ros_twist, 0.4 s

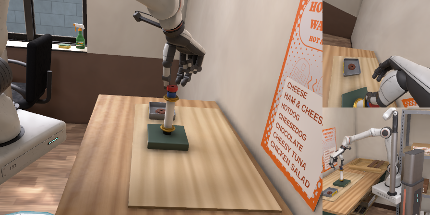R 506 363 1039, -1 -1 -100, 33 94 -1, 51, tips 27 26 178, 34 98 178, 9 98 178, -14 57 93, -31 56 84. Camera 742 -517 1321, -28 88 -39, 94 34 9

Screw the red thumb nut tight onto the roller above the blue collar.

twist: {linear: {x: 0.069, y: -0.067, z: -0.003}, angular: {x: 0.00, y: -0.01, z: 0.38}}
gripper: {position: 0.039}
thumb: {thumb_x: -0.011, thumb_y: 0.012, thumb_z: -0.004}
index: {index_x: 0.000, index_y: 0.000, index_z: 0.000}
middle: {middle_x: 0.000, middle_y: 0.000, middle_z: 0.000}
ring: {ring_x: 0.000, ring_y: 0.000, ring_z: 0.000}
little: {little_x: 0.000, little_y: 0.000, little_z: 0.000}
